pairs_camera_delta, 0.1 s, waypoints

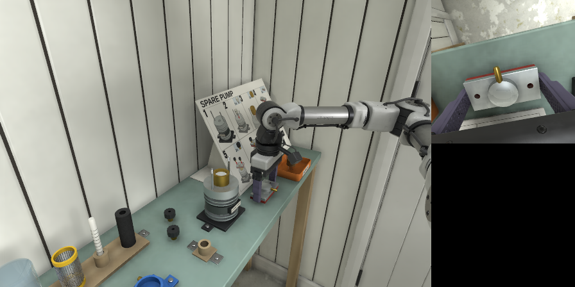R 145 132 749, 1 91 41, -57 35 -75, 96. Camera 445, -2 -91 -41

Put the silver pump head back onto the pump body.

position x=-8 y=-69 z=-35 rotation rx=-0.4 ry=+0.0 rz=+0.0 grip=-10
